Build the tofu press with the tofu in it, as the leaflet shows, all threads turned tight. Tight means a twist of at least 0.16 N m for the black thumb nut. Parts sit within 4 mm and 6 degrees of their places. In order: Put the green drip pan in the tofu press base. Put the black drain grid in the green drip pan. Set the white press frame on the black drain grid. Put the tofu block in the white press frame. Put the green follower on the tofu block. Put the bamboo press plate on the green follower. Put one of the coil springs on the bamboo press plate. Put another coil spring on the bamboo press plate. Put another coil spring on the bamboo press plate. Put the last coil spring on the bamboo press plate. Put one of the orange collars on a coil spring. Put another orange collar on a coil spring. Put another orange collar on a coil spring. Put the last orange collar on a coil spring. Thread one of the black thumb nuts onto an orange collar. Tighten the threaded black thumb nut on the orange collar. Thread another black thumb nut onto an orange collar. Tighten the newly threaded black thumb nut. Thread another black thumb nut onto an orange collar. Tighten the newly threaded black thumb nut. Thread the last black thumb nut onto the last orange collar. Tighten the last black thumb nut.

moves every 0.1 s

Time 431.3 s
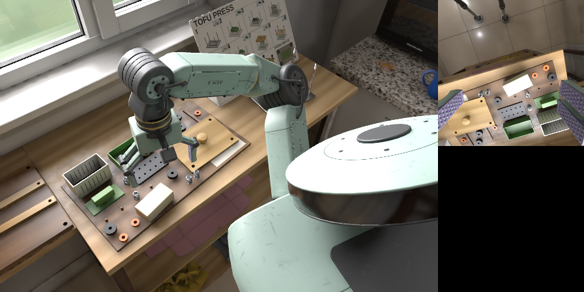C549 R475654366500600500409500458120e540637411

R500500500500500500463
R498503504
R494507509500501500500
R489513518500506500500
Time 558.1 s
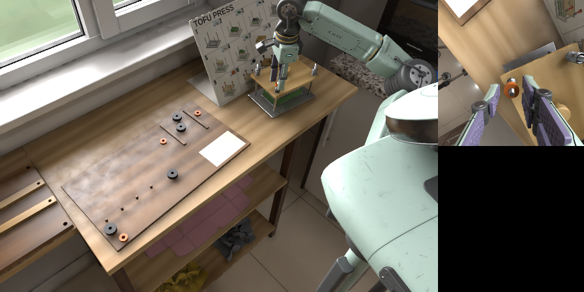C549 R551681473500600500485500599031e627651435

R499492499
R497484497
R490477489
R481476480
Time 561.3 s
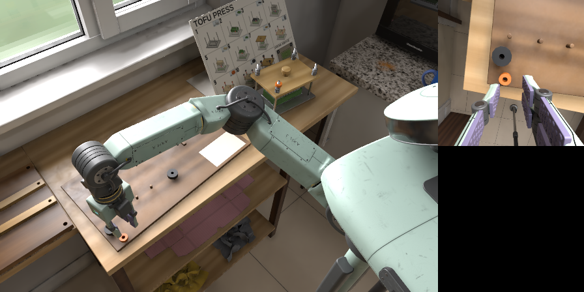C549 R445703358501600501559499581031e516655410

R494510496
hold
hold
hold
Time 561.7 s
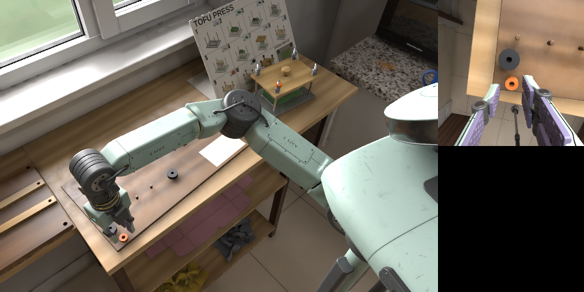C549 R443705356501600500559499581031e515656409

R500500500
R500501500
R500507501
R501514501
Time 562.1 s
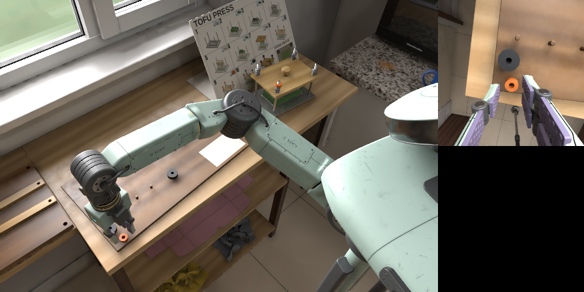C549 R443706357500600500559500581031e515657409

R501516501
R500513500
R500508500
hold
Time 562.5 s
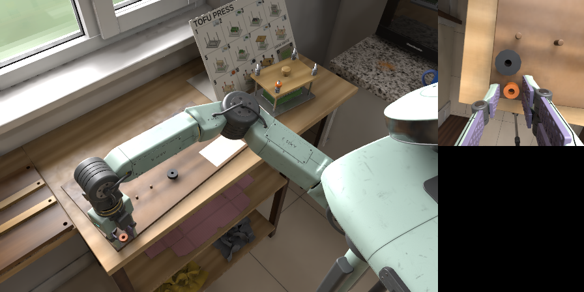C549 R443712357501600500558499581031e515659411

hold
R500499500500500501484
hold
hold
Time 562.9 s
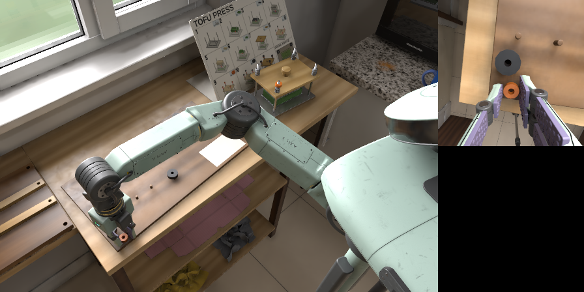C549 R444712357500600500558500581020e515659411

hold
hold
hold
R500500500500500499494
hold
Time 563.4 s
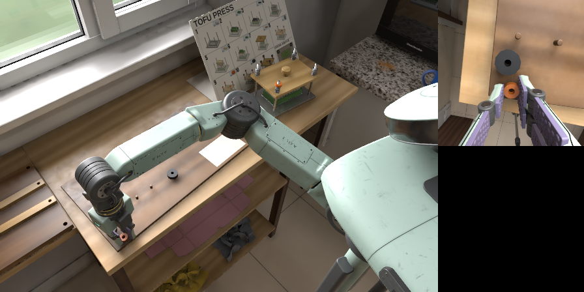C549 R444712357500600500559500581019e515659411

hold
hold
hold
R501492501
R503483504
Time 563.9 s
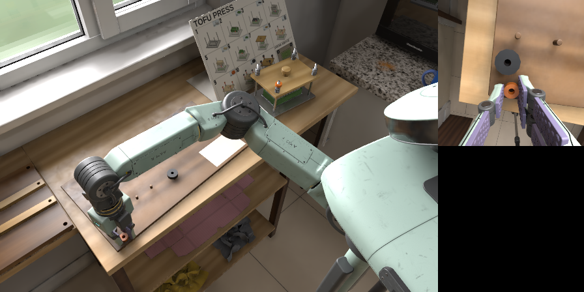C549 R444711357501600500558499581019e515658411

R511476512
R521475520
R530478529
R536484534
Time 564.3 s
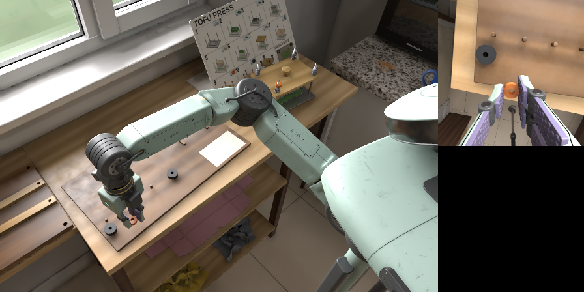C549 R452700365500600500558500581019e524653418

R539488537e539496535
R539490537
R538490537
R539489538
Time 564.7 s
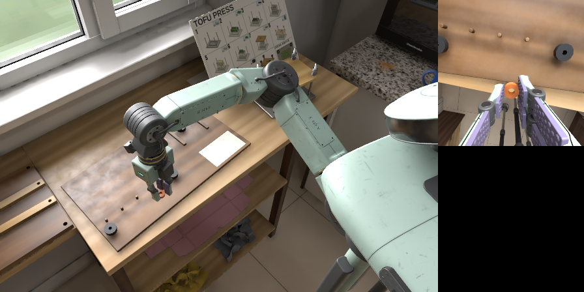C549 R469695382500600500559500581019e542650432

R539489537
R539490537
R538490537
R539490538e545507516
